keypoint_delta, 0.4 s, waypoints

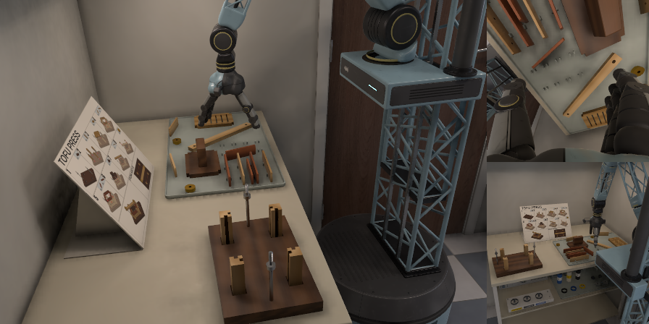R -72 566 1345, 0 100 5, -94 -2 33, 152, tips 0 -93 176, 30 91 178, 0 91 178, -30 91 178. Camera 687, -2 48 88, 100 4 0

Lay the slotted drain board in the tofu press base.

R457515645509499537490501449t500500500i500500500m500500500r500500500
